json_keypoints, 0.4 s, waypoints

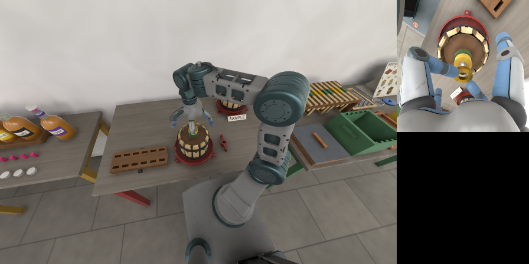R 424 89 249, 2 -5 -100, 99 -16 3, 28, tips 0 -23 127, 98 0 156, 0 24 127, -97 0 156. Base. Head -12 54. Camera 12 148 759, 58 -12 -81, -21 -98 0
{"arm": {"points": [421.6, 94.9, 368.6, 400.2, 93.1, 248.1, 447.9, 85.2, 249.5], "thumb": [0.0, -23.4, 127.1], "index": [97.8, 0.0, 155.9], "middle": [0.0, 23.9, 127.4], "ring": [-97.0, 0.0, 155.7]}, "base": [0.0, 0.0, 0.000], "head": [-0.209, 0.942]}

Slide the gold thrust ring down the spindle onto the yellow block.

{"arm": {"points": [421.3, 94.6, 340.7, 407.4, 91.1, 220.4, 440.7, 85.5, 221.4], "thumb": [0.0, -20.1, 124.8], "index": [97.5, 0.0, 156.0], "middle": [0.0, 19.1, 123.7], "ring": [-97.1, 0.0, 155.6]}}
